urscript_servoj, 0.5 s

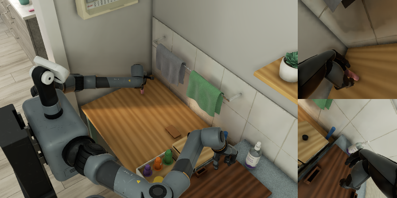R joints 56 92 -62 111 69 -63 39, 581 -408 249, -17 -19 -97, 98 -4 -17, 47, tips 17 15 124, 26 78 125, 6 79 124, -13 40 66. L joints 38 43 -42 72 20 -75 80, 683 375 71, -2 2 -100, -68 -74 0, 33, tips 17 -21 124, 26 -71 125, 6 -70 125, -13 -40 67. Torso joints 663. Base. Camera -88 -843 1354, 40 59 -70, 83 -56 0
servoj([0.9763, 1.6080, -1.0759, 1.9346, 1.2055, -1.1039, 0.6747]) # right
rq_move(130) # right
set_thumb([0.017, 0.015, 0.124]) # right
set_index([0.026, 0.078, 0.125]) # right
set_middle([0.006, 0.079, 0.124]) # right
set_ring([-0.013, 0.040, 0.066]) # right
servoj([0.6548, 0.7471, -0.7297, 1.2617, 0.3489, -1.3023, 1.3902]) # left
rq_move(166) # left
set_thumb([0.017, -0.021, 0.124]) # left
set_index([0.026, -0.071, 0.125]) # left
set_middle([0.006, -0.070, 0.125]) # left
set_ring([-0.013, -0.040, 0.067]) # left
set_torso([0.663])
set_base([0.000, 0.000, 0.0000])

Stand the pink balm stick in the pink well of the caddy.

rq_move(213) # left
set_thumb([0.017, -0.028, 0.124]) # left
set_index([0.025, -0.061, 0.125]) # left
set_middle([0.006, -0.059, 0.125]) # left
set_base([0.000, 0.000, 0.0002])
